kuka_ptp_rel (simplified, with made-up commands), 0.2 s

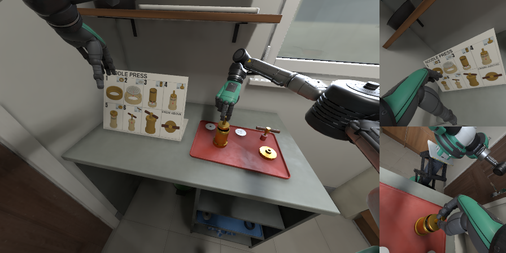R joints 105 37 -91 50 -55 113 63, 547 -267 157, 1 1 -100, -75 66 0, 2, tips 14 38 124, 24 51 125, 6 59 125, -10 43 56, -22 41 51. L joints 104 35 -60 90 63 -98 46, 589 138 318, 0 0 -100, -100 0 0, 96, tips 15 12 123, 21 -106 124, 4 -106 125, -13 -107 122, -28 -104 102. Torso joints 210. Base. Camera 162 -19 449, 75 -18 -63, -21 -98 4

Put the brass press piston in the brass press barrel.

R: PTP_REL {A1 -0.42, A2 0.32, A3 0.02, A4 0.35, A5 -0.01, A6 -0.42, A7 -0.25}
R: GRIP(0.0)
L: PTP_REL {A1 -0.02, A2 0.05, A3 0.02, A4 0.01, A5 0.02, A6 0.03, A7 -0.03}
